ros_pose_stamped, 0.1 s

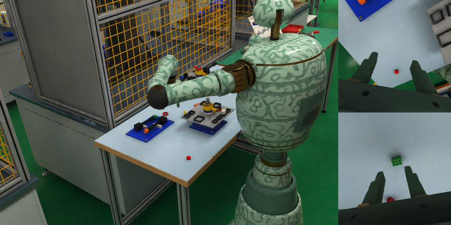R 509 -444 90, 0 1 -100, 37 -93 -1, 38. L 369 330 211, 1 1 -100, -48 -88 -1, 62. Base. Camera -819 1202 990, 71 -51 -49, -62 -78 -7
right_pose: {position: {x: 0.5085, y: -0.4440, z: 0.0897}, orientation: {x: -0.982, y: -0.188, z: 0.001, w: 0.005}}
right_gripper: {position: 0.0378}
left_pose: {position: {x: 0.3692, y: 0.3304, z: 0.2110}, orientation: {x: -0.968, y: 0.249, z: -0.002, w: 0.004}}
left_gripper: {position: 0.0618}
base: {forward: 0.0000, left: 0.0000, turn_left: 0.000}

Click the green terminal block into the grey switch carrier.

right_pose: {position: {x: 0.5113, y: -0.4484, z: 0.0672}, orientation: {x: -0.982, y: -0.187, z: -0.001, w: 0.000}}
left_pose: {position: {x: 0.3692, y: 0.3307, z: 0.2109}, orientation: {x: -0.968, y: 0.249, z: -0.002, w: 0.004}}
left_gripper: {position: 0.0613}
